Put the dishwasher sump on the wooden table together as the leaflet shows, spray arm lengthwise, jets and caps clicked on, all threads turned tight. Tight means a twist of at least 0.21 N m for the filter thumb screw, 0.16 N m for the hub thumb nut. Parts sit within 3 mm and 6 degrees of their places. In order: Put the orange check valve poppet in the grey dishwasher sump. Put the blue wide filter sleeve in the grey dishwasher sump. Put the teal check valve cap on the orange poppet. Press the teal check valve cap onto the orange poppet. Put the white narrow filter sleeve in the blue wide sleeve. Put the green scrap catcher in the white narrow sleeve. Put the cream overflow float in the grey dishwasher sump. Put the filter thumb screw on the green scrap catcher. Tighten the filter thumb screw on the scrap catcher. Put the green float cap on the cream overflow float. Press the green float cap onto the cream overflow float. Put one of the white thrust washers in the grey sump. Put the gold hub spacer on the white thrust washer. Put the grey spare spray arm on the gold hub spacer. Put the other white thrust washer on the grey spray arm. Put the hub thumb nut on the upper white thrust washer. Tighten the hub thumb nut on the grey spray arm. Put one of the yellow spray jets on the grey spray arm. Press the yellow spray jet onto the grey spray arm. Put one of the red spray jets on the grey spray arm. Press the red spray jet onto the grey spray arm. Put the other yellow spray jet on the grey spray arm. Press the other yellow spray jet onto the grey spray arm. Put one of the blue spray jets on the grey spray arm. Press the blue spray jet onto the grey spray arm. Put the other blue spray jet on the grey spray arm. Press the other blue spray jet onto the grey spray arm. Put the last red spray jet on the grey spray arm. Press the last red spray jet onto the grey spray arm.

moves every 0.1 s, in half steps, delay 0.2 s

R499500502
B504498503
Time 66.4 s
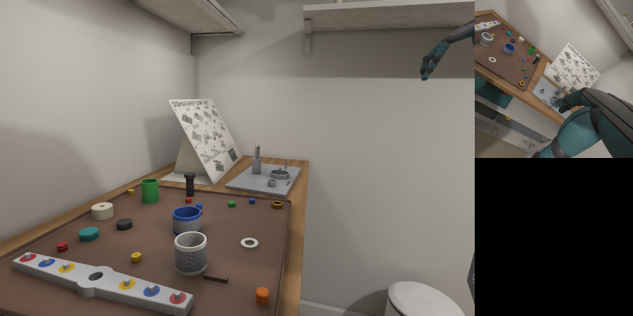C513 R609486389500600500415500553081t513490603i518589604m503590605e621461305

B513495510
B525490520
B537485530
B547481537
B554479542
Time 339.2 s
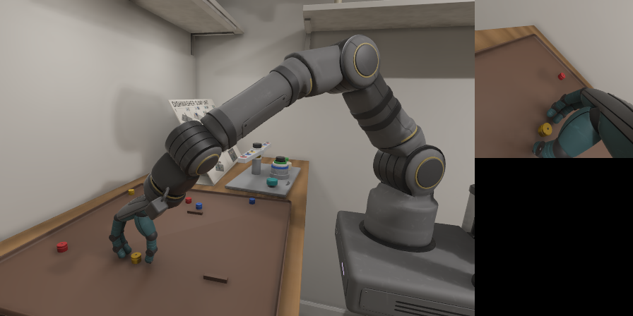C513 R459565348500600499406500535035t513515604i520563605m505563605e548485374

Rt500504500i500495500m500495500
Rt500504500i500495500m500494500
Rt500504500i500495500m500494500
Rt500504500i500495500m500494500
Rt500505500i500495500m500494500
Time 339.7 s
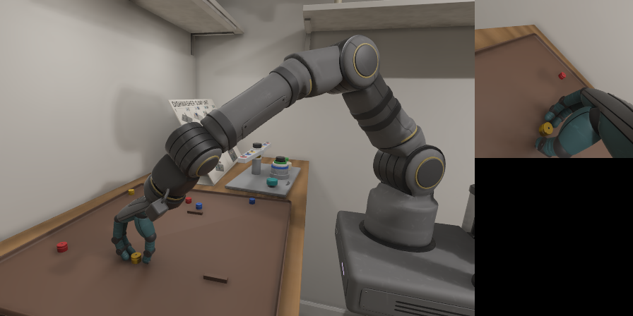C513 R459565348500600499406500535021t513521605i520555605m505555606e548485374

Rt500505500i500495500m500494500
Rt500505500i500495500m500494500
Rt500503500i500494500m500494500
Rt500503499i499499499m500498499
Rt500508498i499498499m500498498
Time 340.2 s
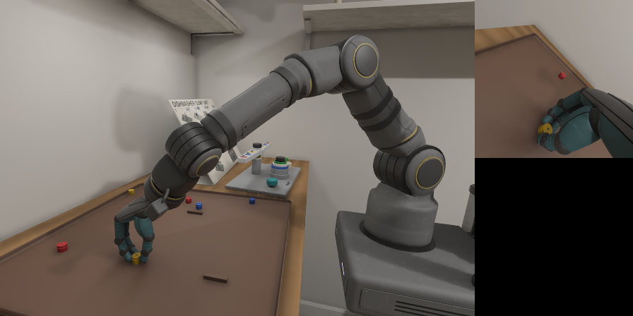C513 R459565348500600499406500535010t513525605i521549606m506547606e548485374

Rt501511496i499497498m499497497
Rt500509497
Rt500509497i499495498m500495498
Rt500508498
hold
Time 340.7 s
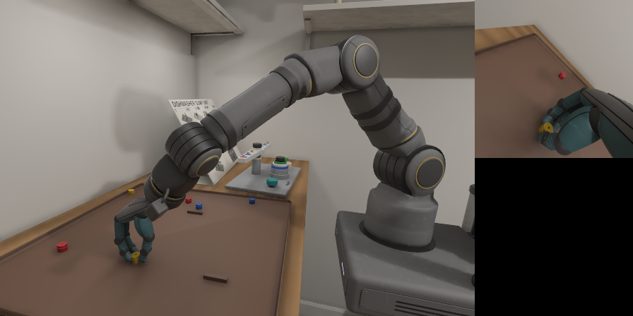C513 R459565348500600499406500535008t513527604i521549605m505547605e548485374

R501492502
R501484502
R499472503
R501464506
R510456524500498500500
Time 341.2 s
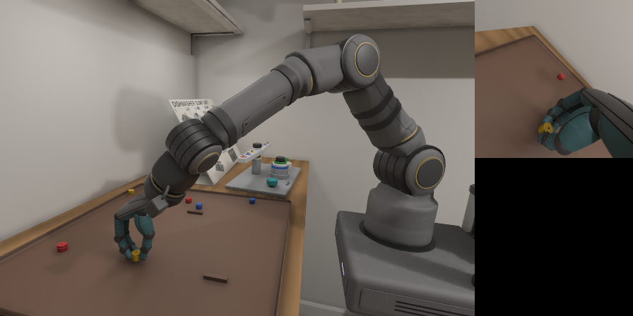C513 R459563348500600499406500535008t513527604i521549605m506546605e549484374

R523450547500496500500
R537450578500494500500
R547452601500494500500
R553456611500494500500
R555458614500494500500
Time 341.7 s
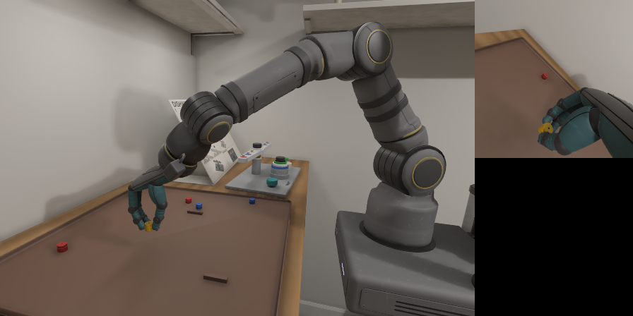C513 R465552360500600499405500532008t513527604i521549605m506546605e559476381

R556460616
R554462617500496500500
R554464617
R554464617
R554466617499500498500
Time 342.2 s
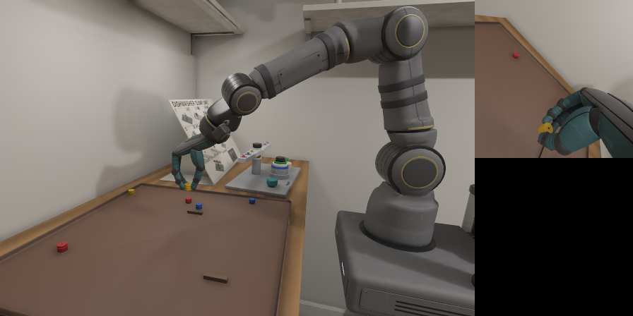C513 R477543387499600499404499529008t513527604i521549605m506546605e577469387

R554466617497502499500
R554468617
R556468616500502500500
R556470616500504500500
R557472618500504500500
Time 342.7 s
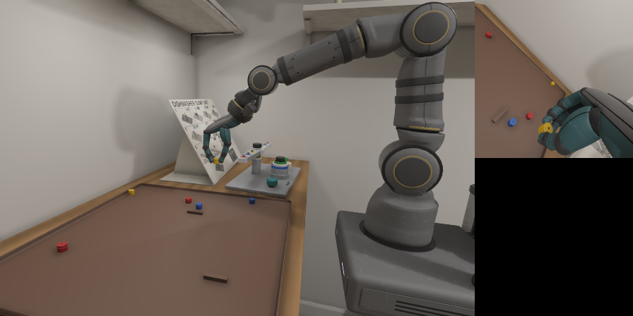C513 R490536413499600498405499530008t513527604i521549605m506546605e588467386

R555476619500504500500
R554482620500504500500
R557494620500504500500
R557502620500504500500
R554512613500504500500t502509498
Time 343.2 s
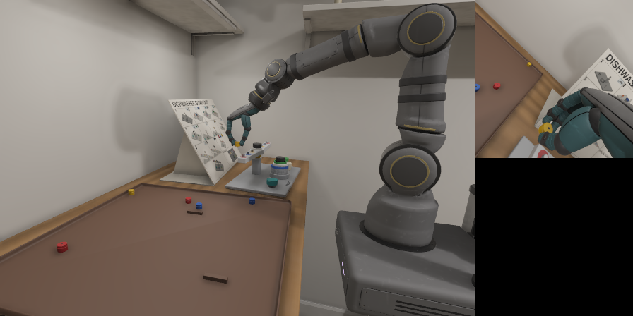C513 R502531441498600497406499533008t513527604i521549605m506546605e589467389

R548516602
R535526575
R521532546
R508524521
hold
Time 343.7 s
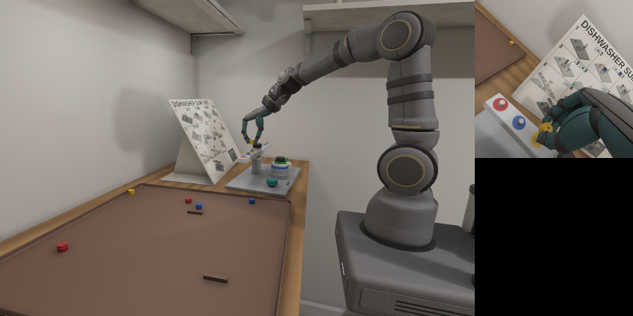C513 R512535461498600497406499535008t514527605i521549605m506546605e583469395

hold
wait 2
Rt499509498m499496499
R497502499
hold
hold
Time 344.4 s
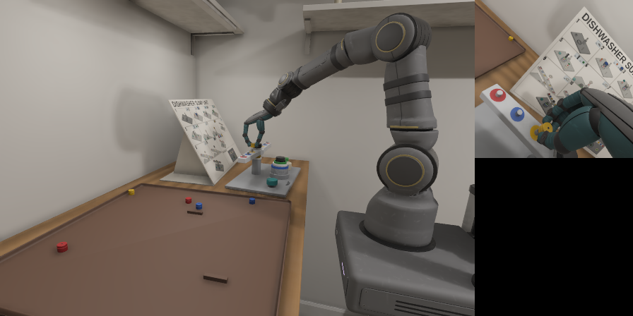C513 R512537462498600497406499535008t514527605i521549605m505546606e582469396

hold
R499502498
R498506497
R498508497
R497508499
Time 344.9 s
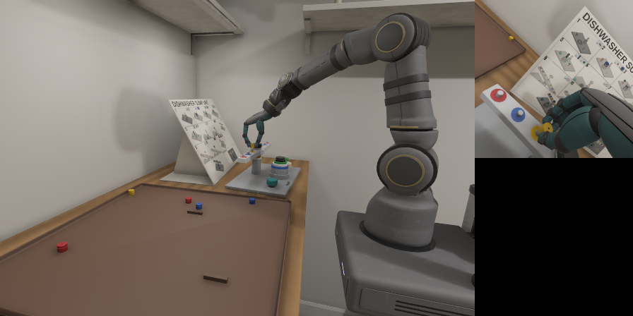C513 R512537462498600497406499535008t513527605i521549605m505546606e582469396

R498510501
R498510501
R500510500
R499510498
R500508500
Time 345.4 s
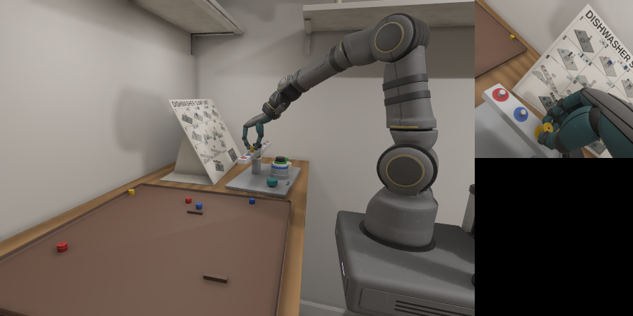C513 R512539461498600497406499535008t513527605i521549605m505546606e582469396

R498504501
hold
hold
Rt501505499i499498500m500498499
R500498500t500501500i500499500m500499500
R500494500t500499500i500501500m500501500
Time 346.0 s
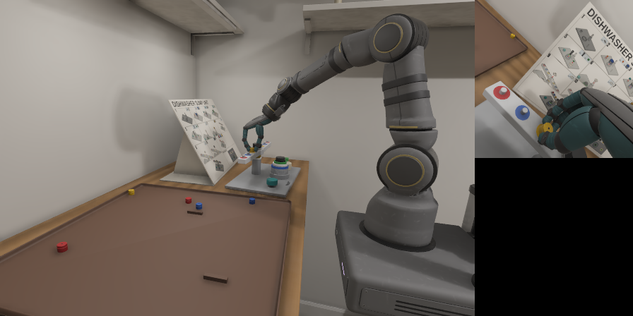C513 R512541462498600497406499535008t513527605i521549605m505546606e581469396

R500490500t500499500i500502500m500502500
R498480501503502498500t500498500i500503500m500502500
R497474499507502496500t500497500i500503500m500503500
R497476499t500493499i500508499m500511499
R496484500i500507500m500511499
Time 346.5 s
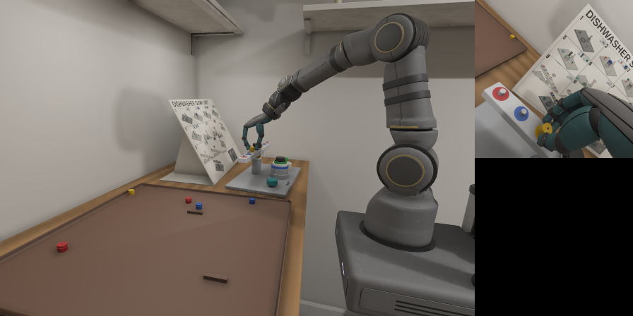C513 R512538462499600498407499535013t512524605i521552606m505549606e582469395

R487494506t500497499
R479500508t500499500m500503500
R476504510
R478504509i499501500
hold
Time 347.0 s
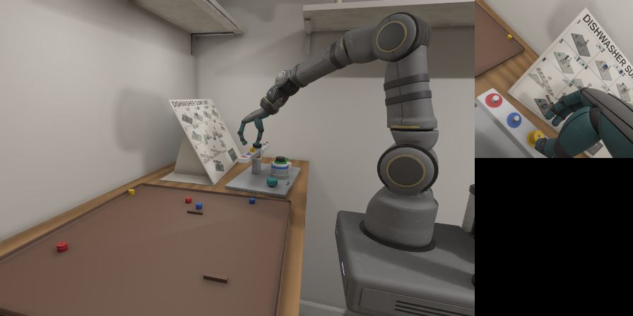C513 R509536462500600500407500536028t512519604i521559605m505560605e581469396

hold
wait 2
R498500501
hold
R498508501
R500516500
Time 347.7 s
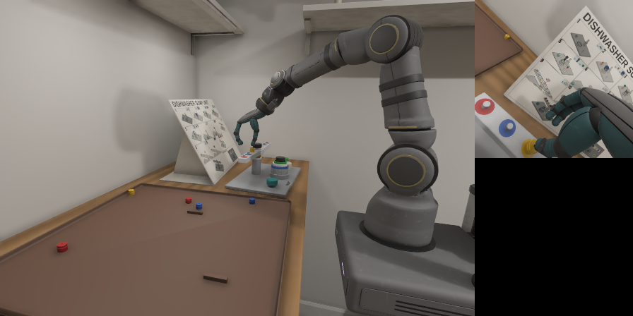C513 R507536463500600500407500536029t512518604i520560605m505560605e579469397

R499522498
R499524498
R499528498
R497536499t501500500
R496536498
